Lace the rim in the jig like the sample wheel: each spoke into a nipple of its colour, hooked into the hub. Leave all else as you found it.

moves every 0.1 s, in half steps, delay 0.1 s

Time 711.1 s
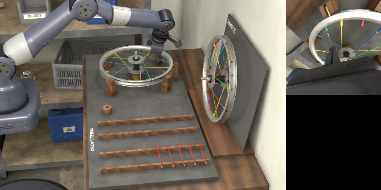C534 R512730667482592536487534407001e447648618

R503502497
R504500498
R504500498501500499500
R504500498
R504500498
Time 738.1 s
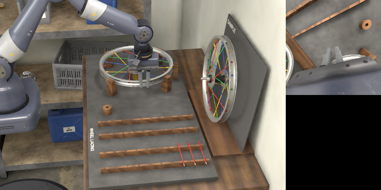C534 R505727602503600497400503498014e430622598

R548516384480494498500
R548518381480494498500
R547518382480496498500
R548520384482496499500
R548518384482494499500
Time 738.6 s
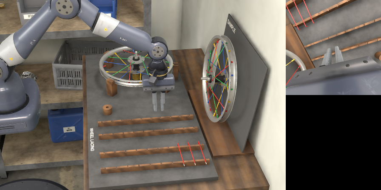C534 R519733567504598479400502492014e442635585

R548520384482494499500
R547518388484496499500
R546520392486496501500
R540522401487496499500
R530524427490498499500
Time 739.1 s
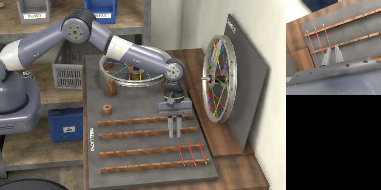C534 R532739537504594466401500487014e451652574

R518526451
R510522474
R504510490499500499500
hold
hold
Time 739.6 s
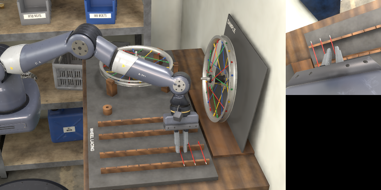C534 R534743529505593463401500487014e454660570

hold
hold
hold
R499498501
R497498503
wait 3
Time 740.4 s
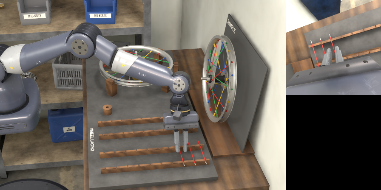C534 R534743530505593463401500487014e454659571

R500512500
R500524500499498499500
R497526500
R497518500
R499508499
R497502500
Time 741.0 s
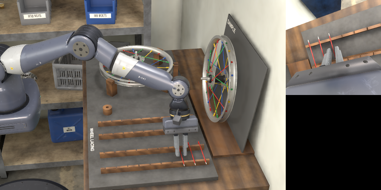C534 R535748530506593463401500486014e455661570

hold
hold
R500498500501500499486
hold
R497498500
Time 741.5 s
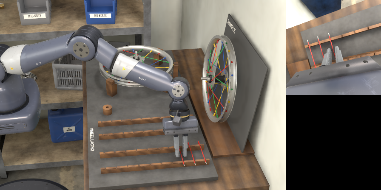C534 R535749530506593463401501486010e455661570

hold
R497496500
R499482501
R497466506
R493460529500492503500
